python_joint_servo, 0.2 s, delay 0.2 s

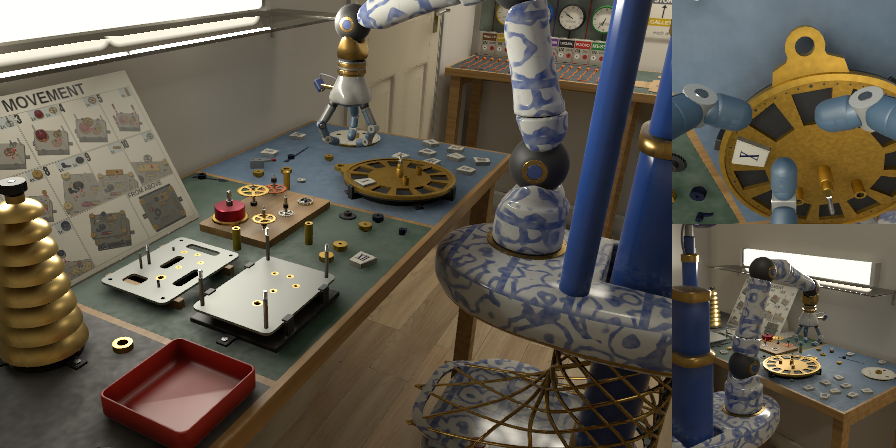R joints -4 8 3 104 1 68 138, 454 47 868, 0 2 -100, -67 -74 -1, 43, tips 0 -30 133, 25 14 132, -26 15 133. Torso joints 320. Base. Camera -143 1204 1269, 43 -80 -41, -88 -48 2
arm.servo_j([-0.065, 0.142, 0.046, 1.819, 0.012, 1.180, 2.416])
arm.gripper.move(0.043)
arm.move_thumb(0.000, -0.030, 0.133)
arm.move_index(0.025, 0.014, 0.132)
arm.move_middle(-0.026, 0.015, 0.133)
torso.move(0.320)
base.move(0.000, 0.000, 0.000)

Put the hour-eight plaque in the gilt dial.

arm.servo_j([-0.058, 0.178, 0.032, 1.798, -0.004, 1.158, 2.452])
